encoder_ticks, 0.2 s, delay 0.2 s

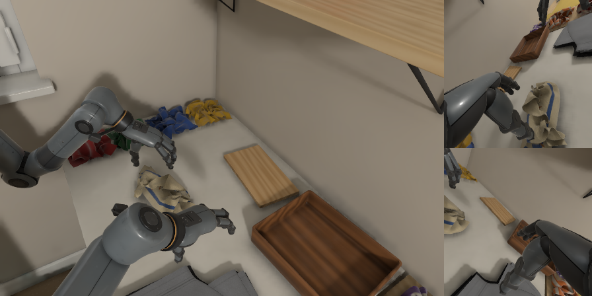R joints 56 92 -74 139 32 -42 70, 523 -173 165, 17 6 -98, 93 33 18, 96, tips 18 -13 122, 29 105 124, 6 107 124, -18 107 121. L joints 5 14 -17 135 15 -92 4, 486 139 133, 8 -2 -100, -90 43 -8, 88, tips 17 6 123, 28 -99 125, 6 -99 125, -17 -99 121. Torso joints 614. Camera 405 -538 740, 31 70 -64, 92 -38 3
2683,3093,1208,3624,2416,1571,2846,96,18,-13,122,29,105,124,6,107,124,-18,107,121,2104,2207,1853,3589,2220,997,2098,88,17,6,123,28,-99,125,6,-99,125,-17,-99,121,614

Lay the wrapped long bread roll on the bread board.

2683,3092,1208,3623,2414,1571,2846,96,17,-13,122,29,107,124,6,107,124,-18,107,121,2098,2188,1784,3574,2065,988,2240,94,17,8,123,28,-102,125,6,-103,125,-17,-103,121,614
